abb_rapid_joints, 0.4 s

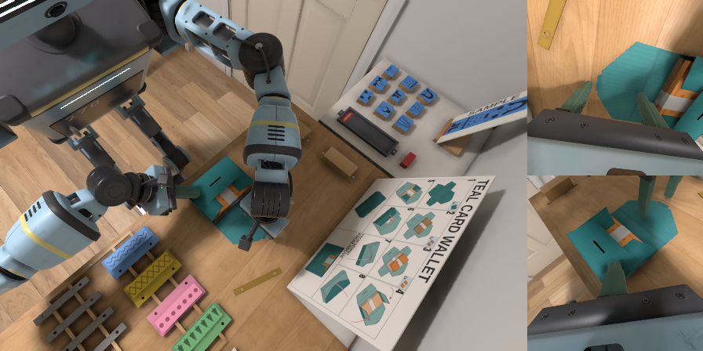R joints 112 37 -91 130 -133 53 44, 448 10 827, 38 62 -69, 86 -51 1, 0. L joints 130 11 -106 62 104 -82 -41, 625 78 808, -4 0 -100, -100 -1 4, 79. Torso joints 299. Base. Camera 716 -82 1510, -23 35 -91, 72 68 8
T_ROB_R: MoveAbsJ [112.5,36.8,-90.8,130.2,-132.8,53.4,44.1], vmax, fine, tool0;
T_ROB_R: g_MoveTo 0.0;
T_ROB_L: MoveAbsJ [130.2,11.2,-105.6,62.1,104.2,-81.6,-40.7], vmax, fine, tool0;
T_ROB_L: g_MoveTo 78.7;
Set_torso [298.8];
Set_base [0.0,0.0,0.0];

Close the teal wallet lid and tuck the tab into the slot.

T_ROB_R: MoveAbsJ [112.1,36.4,-91.7,129.3,-132.2,53.4,43.4], vmax, fine, tool0;
T_ROB_R: g_MoveTo 0.4;
T_ROB_L: MoveAbsJ [128.1,10.4,-105.8,60.2,102.9,-80.4,-42.4], vmax, fine, tool0;
